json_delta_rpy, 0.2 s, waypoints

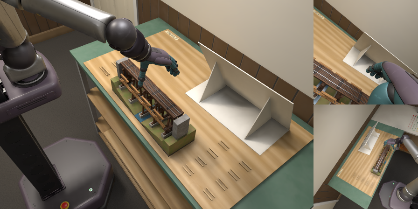R 392 -389 299, 0 0 -100, 100 0 0, 96, tips 15 -12 123, 21 106 124, 4 106 125, -12 106 122, -28 105 102. Base. Camera 32 -906 861, 39 55 -74, 82 -58 0

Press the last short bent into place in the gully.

{"done": true}
